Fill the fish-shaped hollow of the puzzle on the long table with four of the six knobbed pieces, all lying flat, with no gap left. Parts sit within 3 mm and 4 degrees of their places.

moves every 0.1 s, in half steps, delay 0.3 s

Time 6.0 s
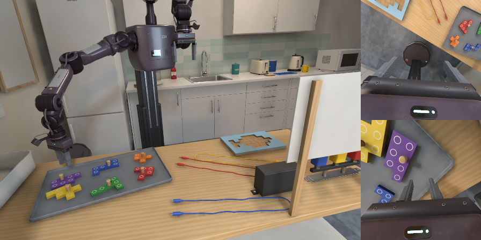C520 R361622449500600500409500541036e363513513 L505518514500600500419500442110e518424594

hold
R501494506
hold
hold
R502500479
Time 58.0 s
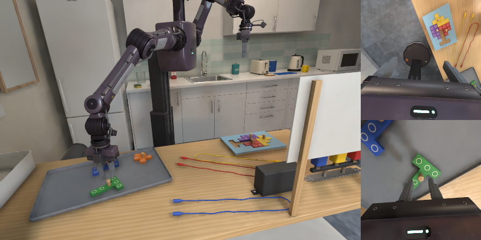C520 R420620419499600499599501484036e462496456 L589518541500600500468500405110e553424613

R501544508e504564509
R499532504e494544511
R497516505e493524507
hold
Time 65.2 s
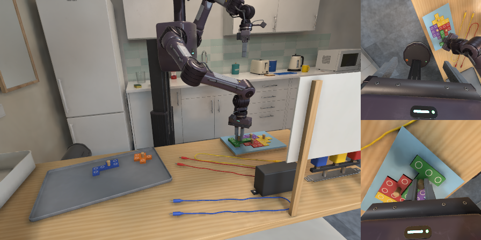C520 R574625495501600501418500558015e512528465 L589518541500600500468500405110e553424613

hold
hold
R498500502500498500521
hold
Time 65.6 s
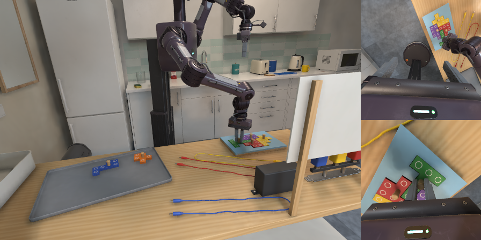C520 R574627495501600500418500558015e512528466 L589518541500600500468500405110e553424613

hold
hold
R498498502
hold
R498484502
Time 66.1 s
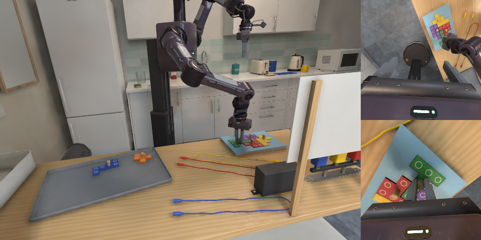C520 R574627495501600500418500557030e512528466 L589518541500600500468500405110e553425613

R498464502
R497442505
R495422507
R486420515500500500540e505460481
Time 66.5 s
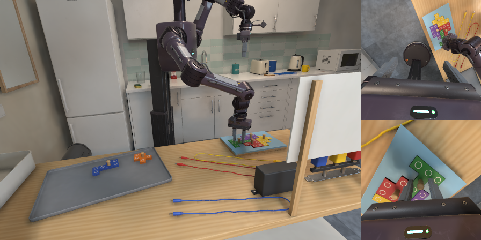C520 R574625495501600501418500557036e511527465 L589518541500600500468500405110e553424613

R478430524500500500540e509452480
R475446529500502502540e510458486
R476460527500500502540e508466490
R485476517500500500540e505478495
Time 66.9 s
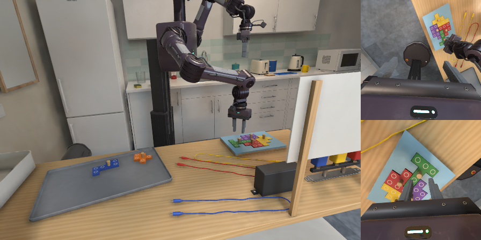C520 R572608498501600500418501557036e511519460 L589518541500600500468500405110e553425613

R493490507500500500540
R496498503500500502536
R498498502
hold
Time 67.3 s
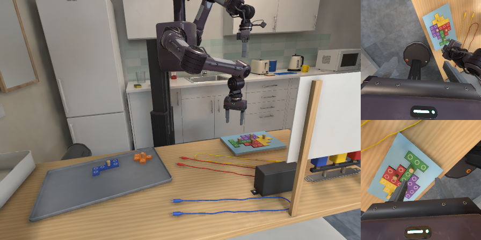C520 R568602501501600500418501558076e511514459 L589518541500600500468500405110e553424613

hold
hold
hold
hold
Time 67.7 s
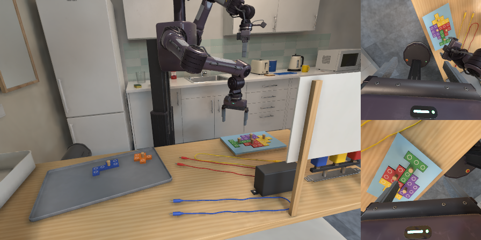C520 R568602501500600501418500557110e512514459 L589518541500600500468500405110e553424613

hold
hold
hold
hold
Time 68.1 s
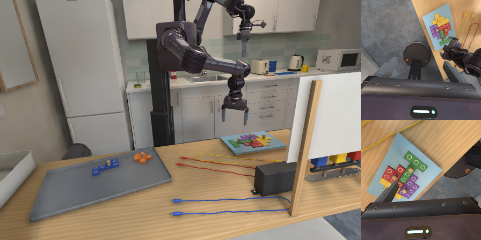C520 R568602501500600501418500557110e512514459 L589518541500600500468500405110e553424613

hold
hold
hold
hold
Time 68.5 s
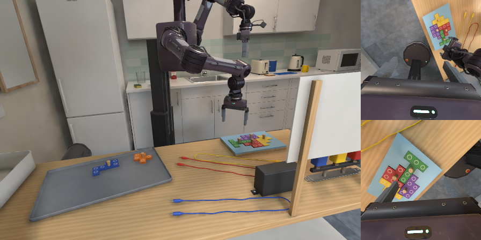C520 R568602501500600501418500557110e512514459 L589518541500600500468500405110e553424613

done
